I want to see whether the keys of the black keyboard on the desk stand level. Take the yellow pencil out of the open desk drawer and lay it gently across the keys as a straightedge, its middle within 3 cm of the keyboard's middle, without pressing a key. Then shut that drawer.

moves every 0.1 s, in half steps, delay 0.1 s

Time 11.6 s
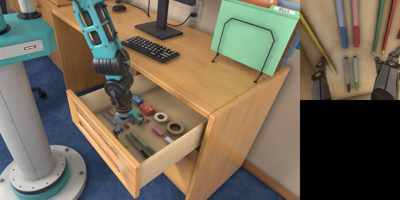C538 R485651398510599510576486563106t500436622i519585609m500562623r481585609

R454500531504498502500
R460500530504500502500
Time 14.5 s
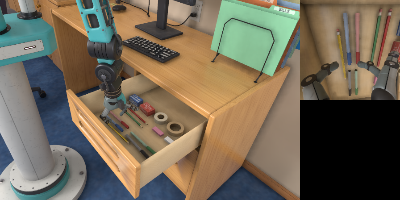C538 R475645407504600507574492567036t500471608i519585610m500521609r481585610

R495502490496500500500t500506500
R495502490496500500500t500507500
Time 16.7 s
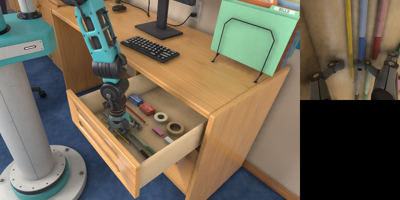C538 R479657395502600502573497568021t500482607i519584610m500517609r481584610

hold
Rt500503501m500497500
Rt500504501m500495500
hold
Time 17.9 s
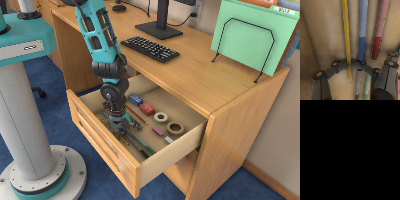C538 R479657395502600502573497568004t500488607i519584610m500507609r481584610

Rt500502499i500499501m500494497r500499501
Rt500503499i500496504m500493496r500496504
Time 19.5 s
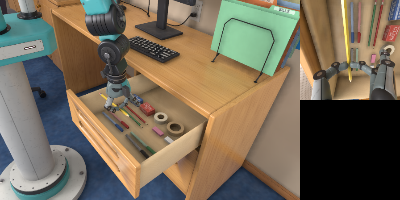C538 R480620396503600502573496568002t500489607i519570620m500506609r481570620

R500478500
R500496500
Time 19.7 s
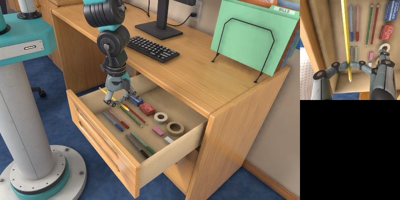C538 R480617397503600502574496567002t500489607i519569620m500506609r481570621

hold
hold
R507478524t500504498i500498501m500493496
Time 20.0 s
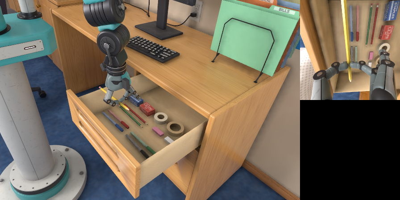C538 R480617396503600502574496567002t500489607i519569620m500506609r481570621

R515452549500498500500
R520436567t500503498m500494496
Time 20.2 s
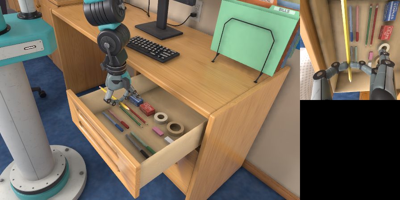C538 R481614400503600502574496568003t500489607i519568621m500506609r481570621

R522432573502498500500m500494497r500505497
R525436583t500503499m500495497
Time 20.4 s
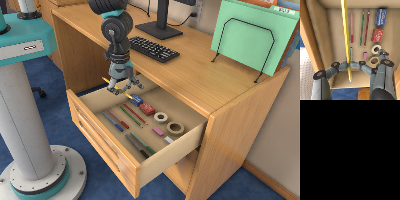C538 R484607407503600502573496568003t500489607i519568621m500506609r481570620

R525446587502498498500i500501499r500505497
R530462596502498498500r500504497
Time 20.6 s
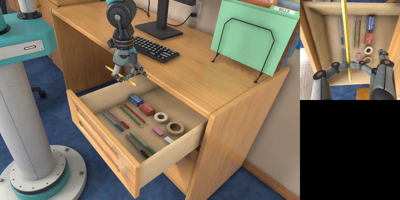C538 R486600416503600503573496569003t500489607i519568621m500506609r481573619

R530478600504498498500
R530490602504498498500
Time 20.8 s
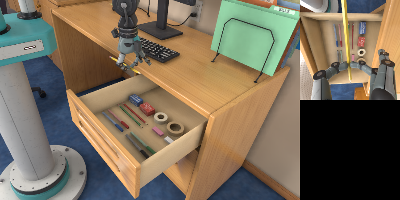C538 R490597427504600504572495569003t500489607i519568621m500506609r481574618

R530496602502496498500i500501499r500503498
R532498604502496498500i500502499
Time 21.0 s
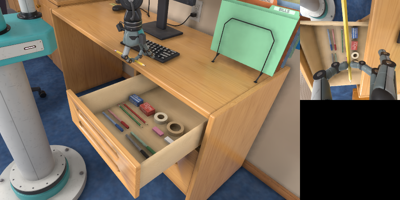C538 R493596438505600505571493570003t500489607i519568620m500506609r481573619

R532498604504498498500
R530498602504498498500
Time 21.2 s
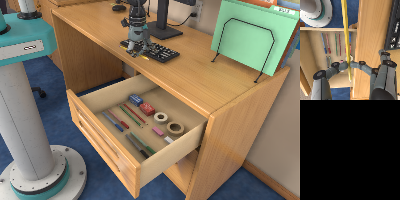C538 R497596449505600505570492571003t500489607i519569620m500506609r481575617

R530498606504496498500
R532500606
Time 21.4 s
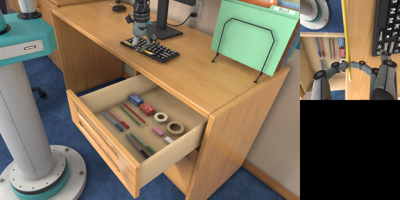C538 R500595460506600507570491571003t500489607i519570619m500506609r481576617

R532498604502498498500
R530502600502496496500
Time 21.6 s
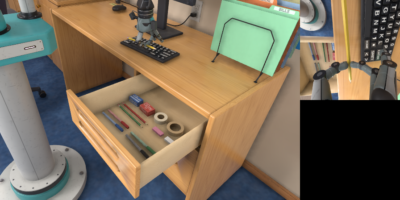C538 R503595471506600507569490572003t500489607i519570619m500506609r481576617

R528504593
R523512577502498498500
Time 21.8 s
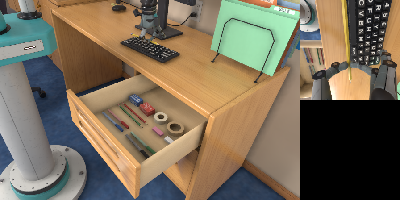C538 R507596482508599508568489573003t500489607i519570619m500506609r481576617

R518518559
R513526545
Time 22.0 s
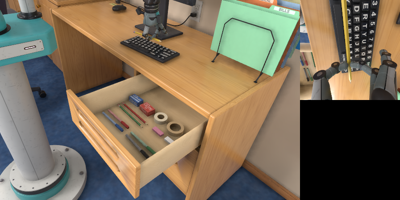C538 R509597490508599508567488573003t500489607i519570619m500506609r481576617

R510526533502500500500
R507518518
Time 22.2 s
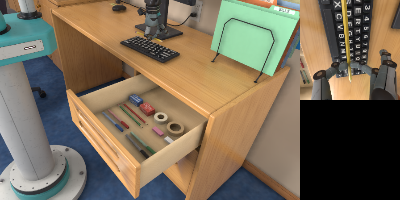C538 R510600494508599508567488573003t500489607i519570619m500506609r481576617

hold
R500502500
